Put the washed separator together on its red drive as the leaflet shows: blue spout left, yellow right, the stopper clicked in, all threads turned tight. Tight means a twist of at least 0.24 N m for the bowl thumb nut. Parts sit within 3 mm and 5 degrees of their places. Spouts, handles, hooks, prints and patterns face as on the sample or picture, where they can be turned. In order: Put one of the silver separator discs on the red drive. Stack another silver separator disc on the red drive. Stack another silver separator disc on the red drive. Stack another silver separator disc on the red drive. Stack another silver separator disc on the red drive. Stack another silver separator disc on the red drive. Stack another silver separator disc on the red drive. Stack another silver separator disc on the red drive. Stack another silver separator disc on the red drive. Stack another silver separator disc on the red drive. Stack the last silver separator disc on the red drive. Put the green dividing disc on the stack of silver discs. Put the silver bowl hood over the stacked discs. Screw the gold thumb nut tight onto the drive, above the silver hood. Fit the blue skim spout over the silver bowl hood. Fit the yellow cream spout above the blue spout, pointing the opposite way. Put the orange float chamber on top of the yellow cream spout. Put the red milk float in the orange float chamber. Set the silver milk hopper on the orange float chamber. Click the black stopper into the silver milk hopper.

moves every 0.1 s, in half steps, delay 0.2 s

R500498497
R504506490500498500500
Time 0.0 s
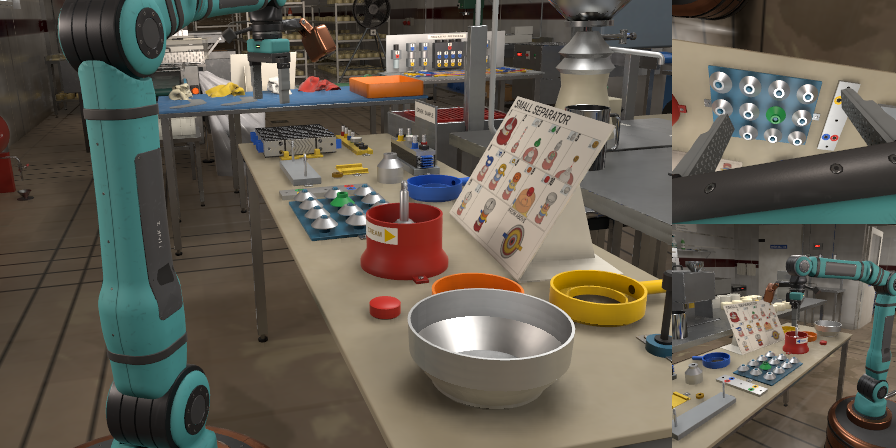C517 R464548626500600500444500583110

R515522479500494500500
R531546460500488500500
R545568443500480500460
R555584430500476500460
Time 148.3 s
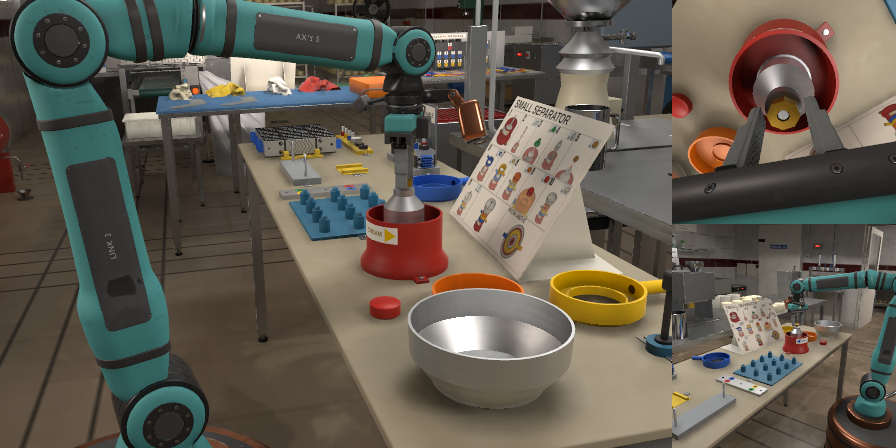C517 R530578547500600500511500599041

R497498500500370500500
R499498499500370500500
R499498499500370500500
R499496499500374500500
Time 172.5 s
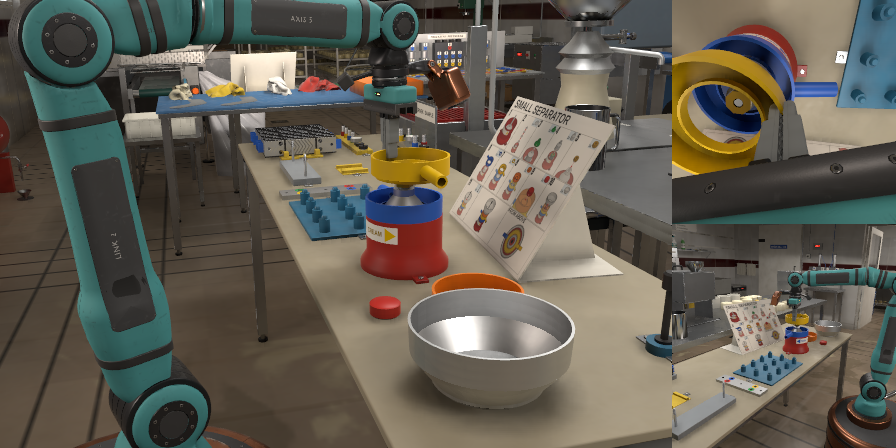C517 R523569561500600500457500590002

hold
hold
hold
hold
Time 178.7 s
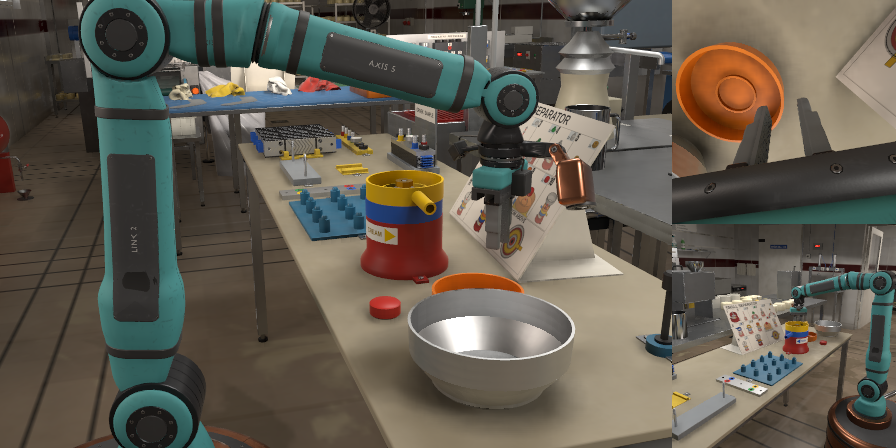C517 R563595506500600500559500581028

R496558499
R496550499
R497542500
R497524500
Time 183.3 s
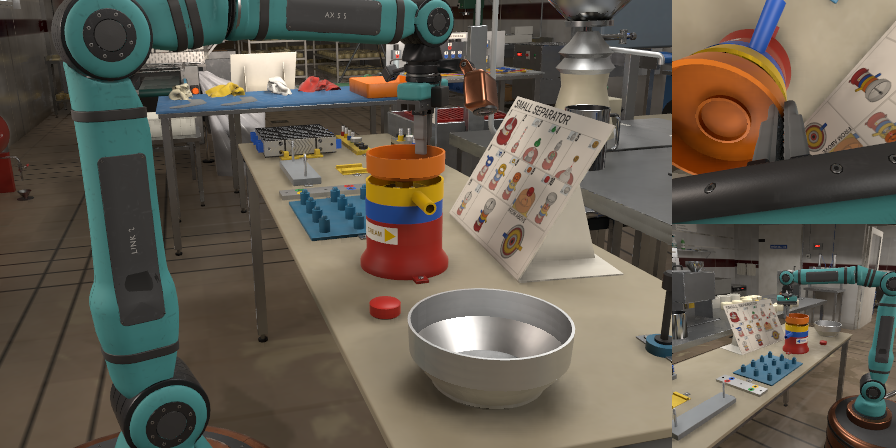C517 R540567560500600500559500581003

R497514500
R499510499
R499506499
hold
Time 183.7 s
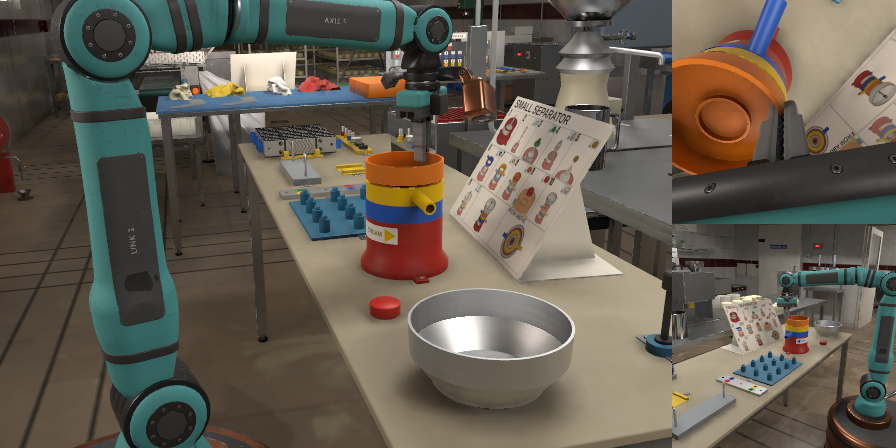C517 R539570560500600500559500581003

hold
R497500500500500500521
hold
hold
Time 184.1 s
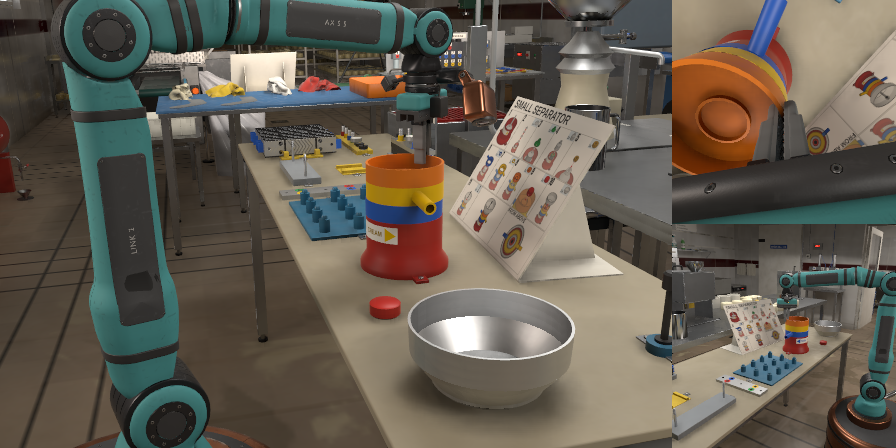C517 R540571560500600500558500581005

R499498499
R499494499
R499476499
R497454494
R491430475500494500500
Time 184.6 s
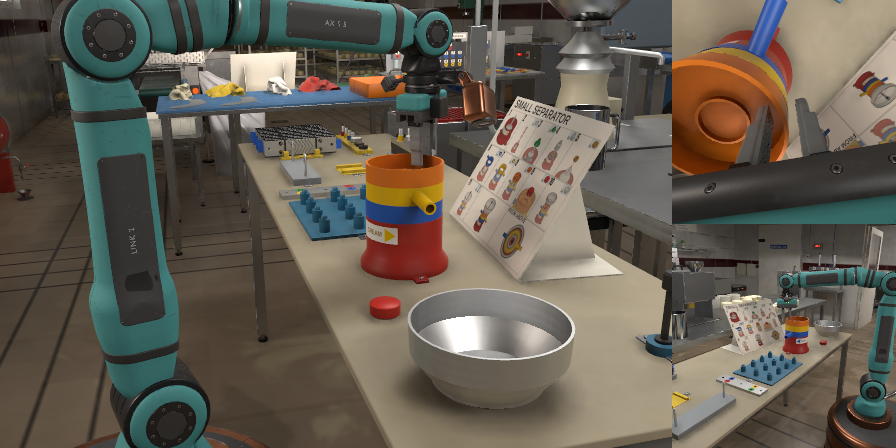C517 R539571560500600500559500581024

R481420448500488500500
R470440414500482500500
R462466387500476500500
R458490372500472500500
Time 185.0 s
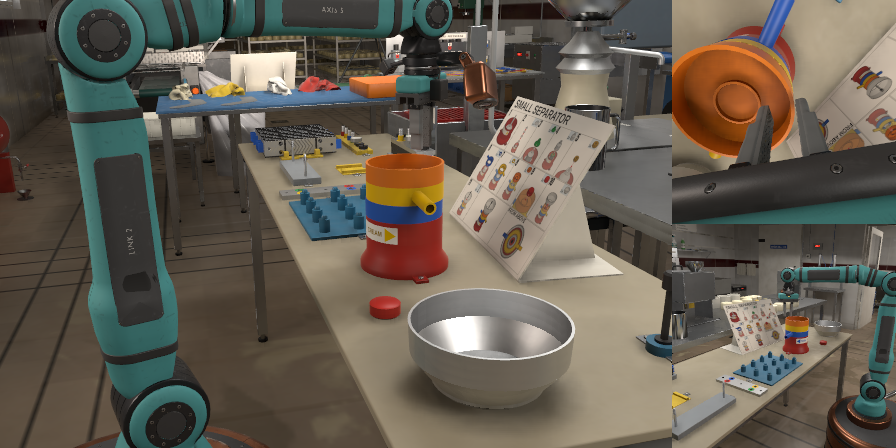C517 R538559555500600500555500584024

R457498367500472500500
R457506367500472500500
R457514370499472499500
R457530373499472499500
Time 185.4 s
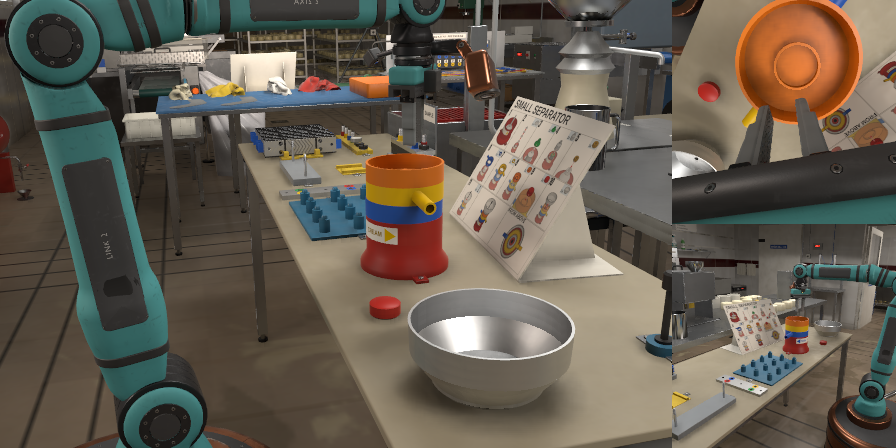C517 R531557533500600501541499591024

R458546377499474499540
R462564384497474500540
R465580393497476500531
R470596408497480500500
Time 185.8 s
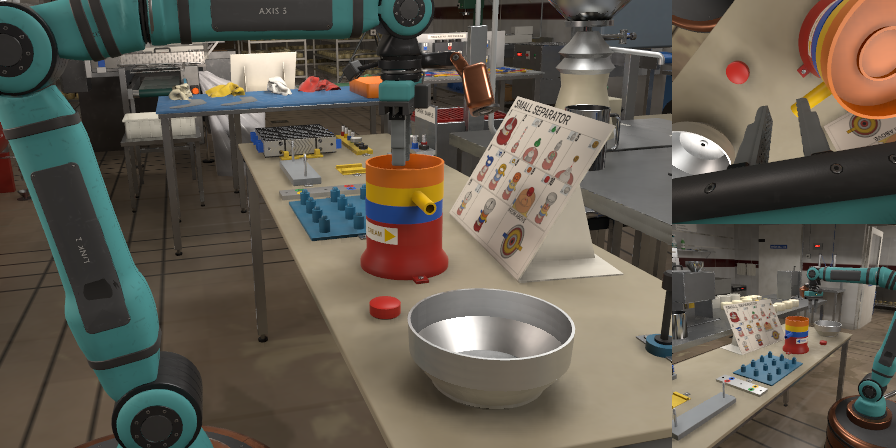C517 R524563511500600501525499597048

R474610421499484499500
R480620441499488499500
R486624458499492499500
R491606477
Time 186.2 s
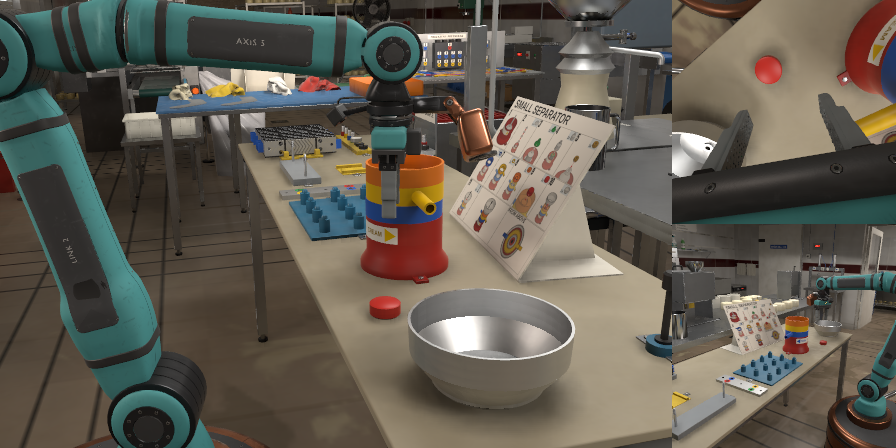C517 R519580495500600501513499599068

R496580490
R497544497
R499520499500500500500
R497504500
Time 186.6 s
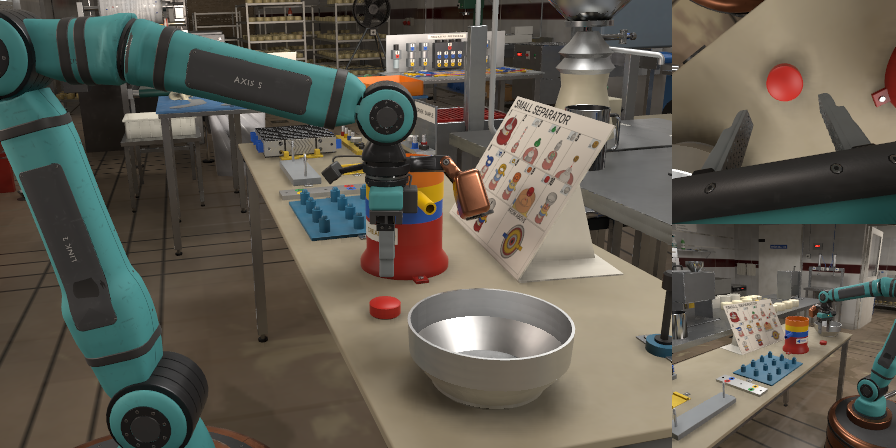C517 R518598491500600500510500599068

hold
hold
R497512500
R496530501
